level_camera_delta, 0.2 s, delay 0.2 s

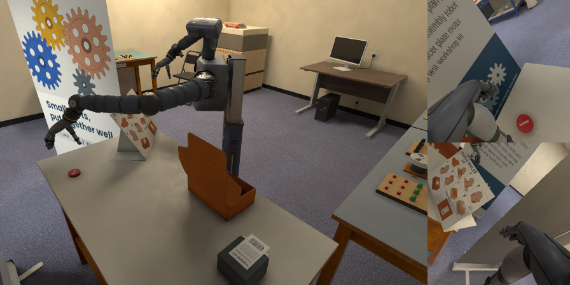R -346 476 1762, -11 99 -9, -79 -14 -60, 96, tips 15 -12 123, 21 106 124, 4 106 126, -12 107 121, -28 101 104. L -661 588 1003, 2 100 1, 98 -2 19, 96, tips 15 11 123, 21 -105 124, 4 -105 126, -13 -106 122, -27 -100 104. Base. Camera 1559, 1 49 87, 100 -3 0

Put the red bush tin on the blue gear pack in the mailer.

R500500500t500500500i500499501m500499500r500499500l499503499 L496578494500499502500t500500500i500501500m500500500r500499500l499497499 B500500500
